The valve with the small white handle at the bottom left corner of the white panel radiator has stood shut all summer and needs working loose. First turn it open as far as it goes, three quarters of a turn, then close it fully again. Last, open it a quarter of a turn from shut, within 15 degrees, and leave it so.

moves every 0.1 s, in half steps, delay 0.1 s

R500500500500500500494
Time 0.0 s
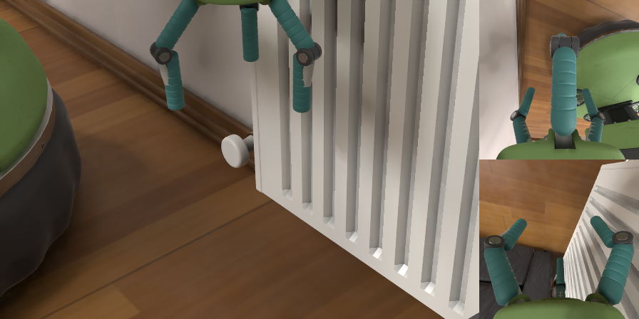C533 R500580396500600500514500599102e442526358 L457569475500600500487500401102e438466525

R499502503502508499500
R498506505504520495488
R496514514510546490500
R493522520516572484494
R489530529527596483500
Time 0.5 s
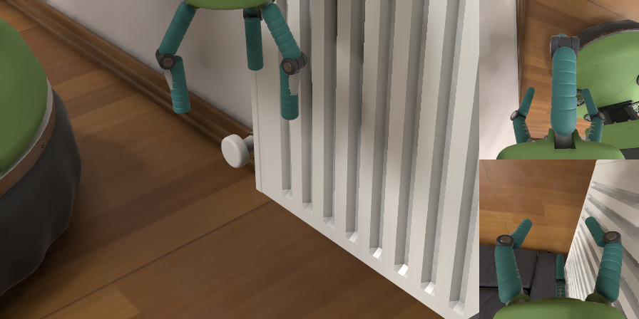C533 R500582398504600503528496596087e441527356 L457569475500600500487500401102e438466525

R487536535536614482494
R486538537544622485500
R486540537550626488494
R487538539556624494500
R485538538563622497494
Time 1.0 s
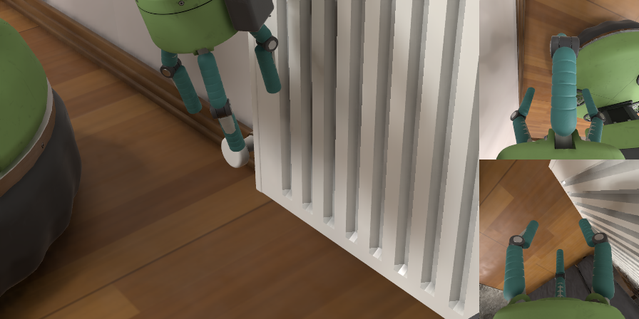C533 R497589405524595518586470540072e433534348 L457569475500600500487500401102e438467525

R486538540570620502500
R485538538574616505494
R485538538579612511500e449552478
R485536538584608515494
R485536538590604518500
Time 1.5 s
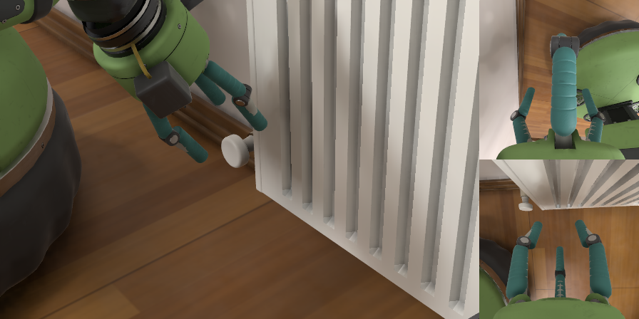C533 R494597413545582535582477448057e422545342 L457569475500600500487500401102e438467525

R485536538594598521500
R485538538599592525500
R485536538602586528500
R484538537607582532500
R484536537610576533500
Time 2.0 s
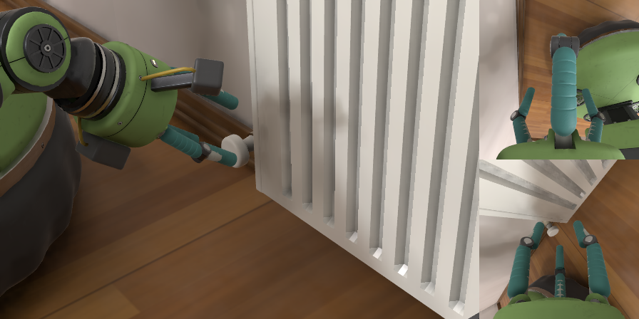C533 R491605421562562548528540413054e410561342 L457569475500600500487500401102e438467525

R484538537613568538500
R484538537615562539500e395620582
R483538535619556541500e397608590
R482538533620550543500
R484538532621542545500
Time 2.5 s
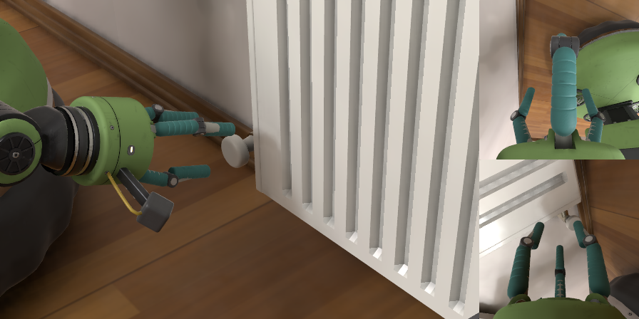C533 R488612429573536558477593471054e391584354 L457569475500600500487500401102e438466525

R483536535624534545500
R485536534621526545500e526496497
R486534528613518542500e555482483
R488528520593512535500e561482486
R490520515571506525500e546490497
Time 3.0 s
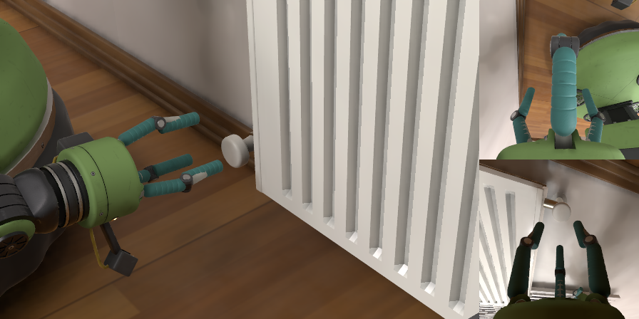C533 R485619436579509561451569554054e388589360 L457569475500600500487500401102e438467525

R493510508545502514500
R496504505523500508500
R499500503
hold
hold
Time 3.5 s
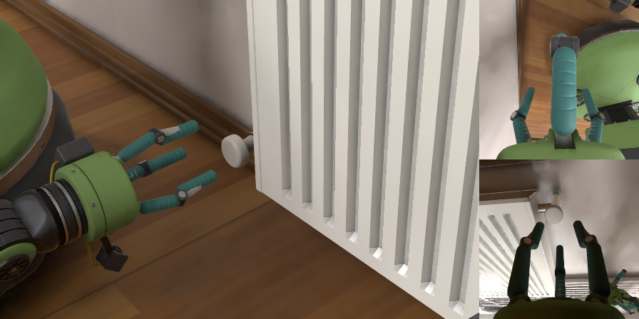C533 R484621438580500560447547570054e395588360 L457569475500600500487500401102e438467525

R516508507
R533514514
R548518521
R553516525
R550512527
R541508525
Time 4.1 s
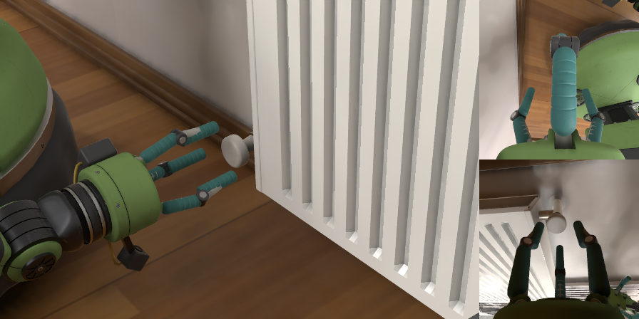C533 R490624441580500561447547570054e401589364 L457569475500600500487500401102e438467525

R531504519
R522502515
hold
hold
hold
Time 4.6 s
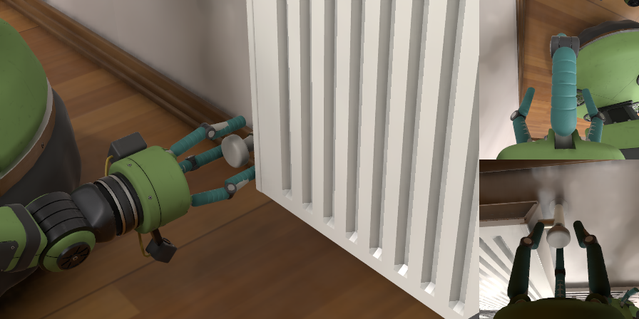C533 R497625445579500561447547570054e407590369 L457569475500600500487500401102e438467525

hold
R500500500500500500460
R500500500500500500460
R500500500500500500460
R499498503500500500463
hold
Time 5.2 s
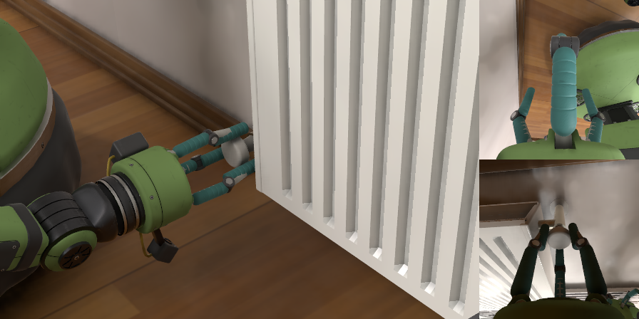C533 R497625445580500561447548570037e407590369 L457569475500600500487500401102e438467525

hold
R498498501491500491500
R498498501475498480500
R498498501447498459500
R499498503422498438500
R499498503402498424500e475516516
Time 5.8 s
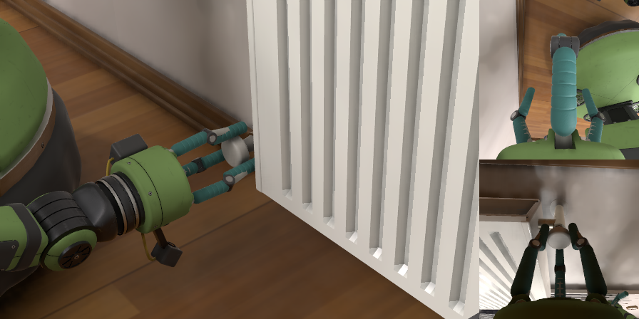C533 R497625445580500560452560563037e406591369 L457569475500600500487500401102e438467525

R498498501392498418500
R498498501389498416500e484510512
R498498501388500414500e495504503
R498498501388500414500
R498498501388500414500e502500499
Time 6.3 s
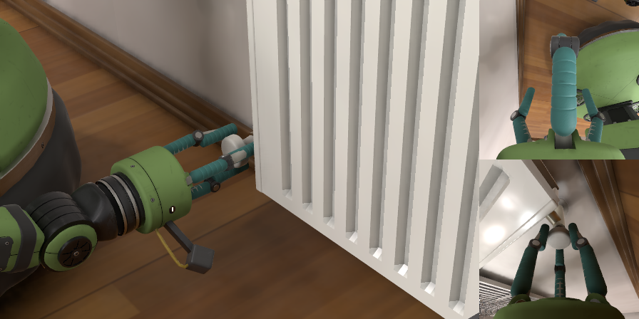C533 R497625445580500561500600499037e402593372 L457569475500600500487500401102e438466525

R498498501388498414500
R498498501388498414500e502498499
R498498501389498416500e500500500
R498498501389498416500e503498496
R498498501388498414500e503498496
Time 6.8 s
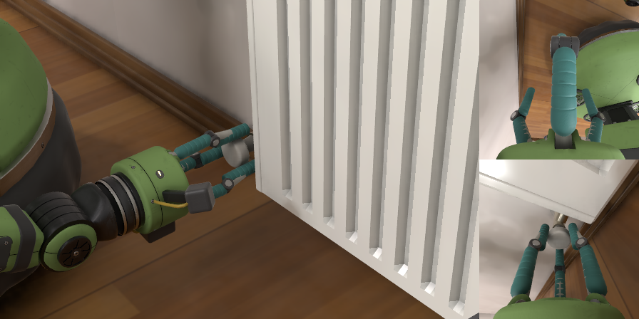C533 R497625445580500560551552432037e401593372 L457569475500600500487500401102e438466525

R498498501388498414500e503498496
R498498501388498414500e503498496
R498498501388498414500e504498495
R498498501388500414500e504498495
R498498501388500414500e503496496
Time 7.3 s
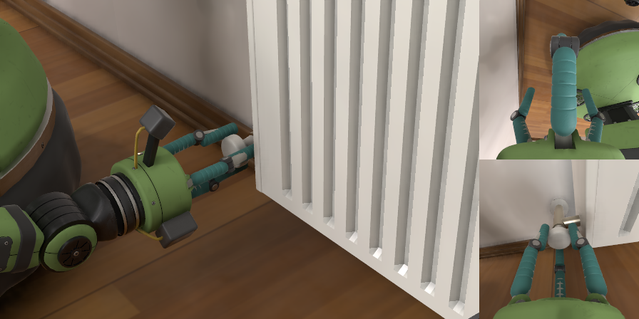C533 R497625445580500561554456429037e401594372 L457569475500600500487500401102e438467525

R498498501388498414500e503498498
R498498501389498416500e500498500
R498498501390498417500e500500500
R499498503392498418500e501498497
R499498503404498427500e503498496
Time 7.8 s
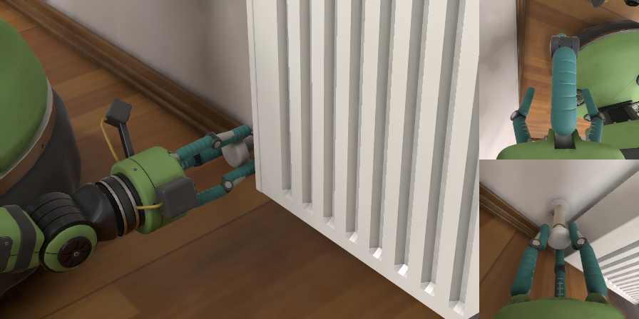C533 R497625445580500560507401491037e402593372 L457569475500600500487500401102e438466525

R499498503424498442500e504498495
R499498503449498462500
R499498503472500479500
hold
hold
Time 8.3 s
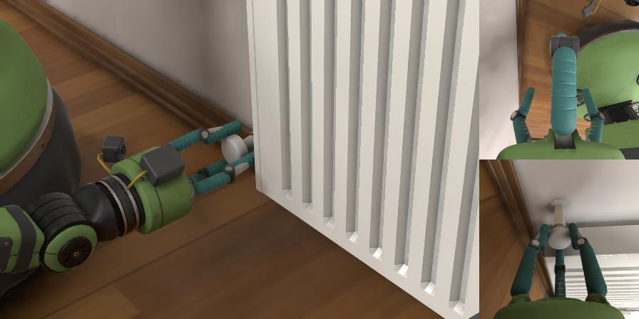C533 R497625445580500560470413539037e402593372 L457569475500600500487500401102e438467525

hold
hold
R498498501515498510500
R499498503536498528500
R499498503568498552500
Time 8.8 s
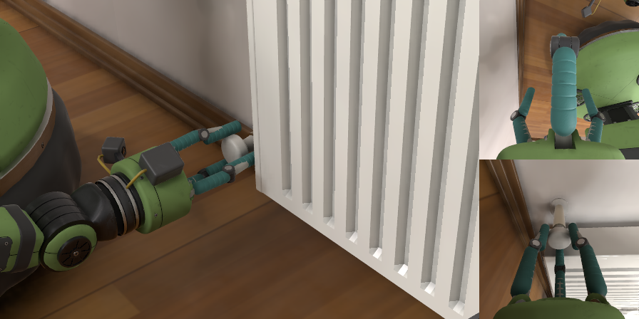C533 R497625445580500560470413540037e401594372 L457569475500600500487500401102e438467525

R499498503592498570500
R499498503607498580500
R499498503613498583500
R499498503614500585500
R499498503615500587500
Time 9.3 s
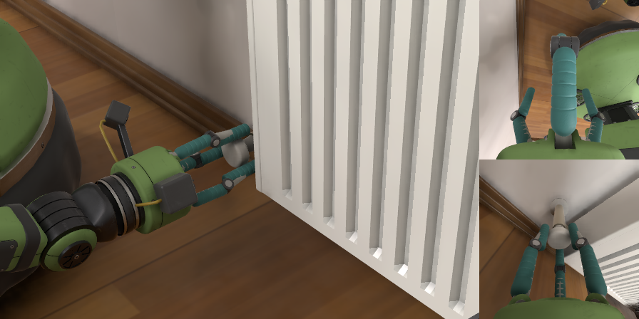C533 R497625445580500560514403482037e406591369 L457569475500600500487500401102e438467525

R499498503615500587500
R499498503615500587500
R499498503615500587500
R499498503615500587500
R499498503615500587500
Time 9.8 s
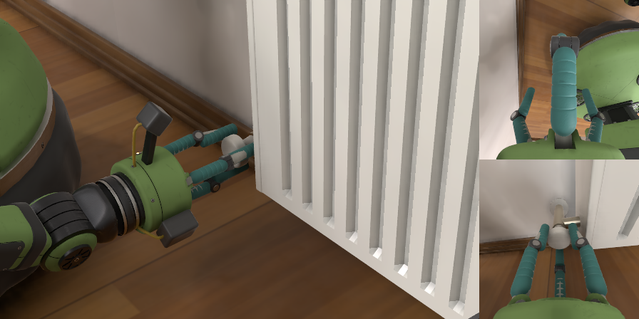C533 R497625445580500561558468425037e411587367 L457569475500600500487500401102e438467525

R499498503615500587500
R499498503615500587500
R499498503615500587500
R499498503615500587500
R499498503615500587500
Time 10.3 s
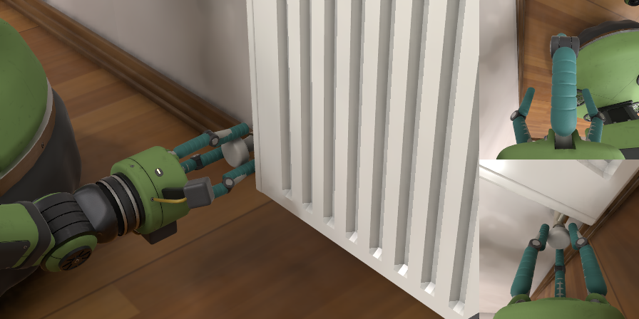C533 R497625445579500561547564439037e415584366 L457569475500600500487500401102e438467525

R498498501615500587500
R498498501615500587500
R498498501615500587500
R499498503614500585500
R499498503611500584500
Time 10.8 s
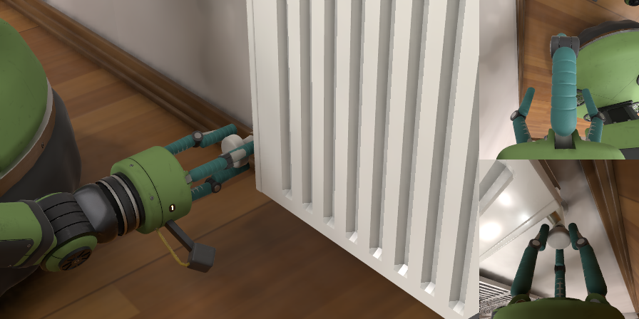C533 R497625445579500561491599511037e418582366 L457569475500600500487500401102e438467525

R499498503607500580500
R499498503588500568500
R499498503567500550500
R499498503539500529500
R499498503519500514500
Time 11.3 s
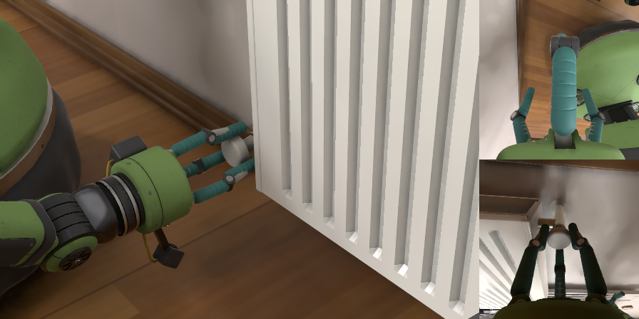C533 R497625445579500561449554567037e419581366 L457569475500600500487500401102e438467525

hold
hold
hold
R499498503492500493500
R499498503473500481500
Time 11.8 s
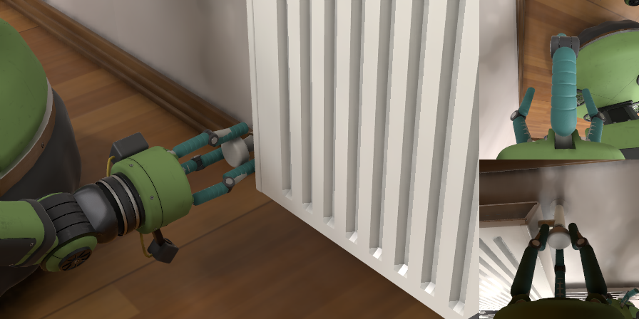C533 R497625445580500561447548570037e419581366 L457569475500600500487500401102e438467525

R499498503447500459500
R499498503425500443500
R499498503413500434500
R499498503409500432500
R499498503408500430500
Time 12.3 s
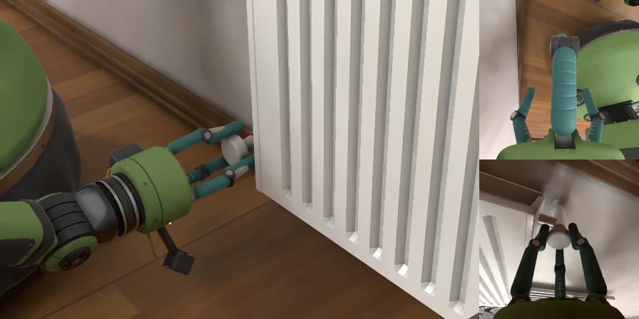C533 R497625445580500561465582546037e418582366 L457569475500600500487500401102e438467525

R499498503408500430500e496502500
R499498503409500432500
R499498503414500436500
R498498501429500446500
R498498501447500459500
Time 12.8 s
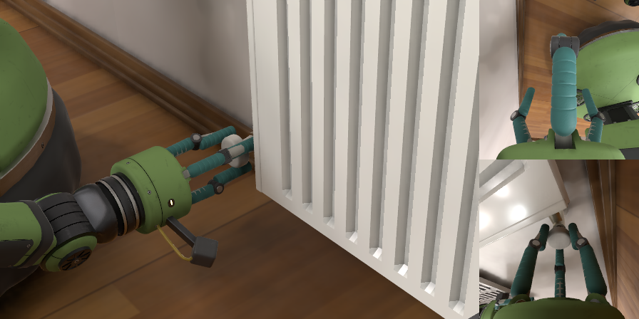C533 R497625445580500561512598484037e417583366 L457569475500600500487500401102e438467525

R498498501468500476500
hold
hold
hold
hold
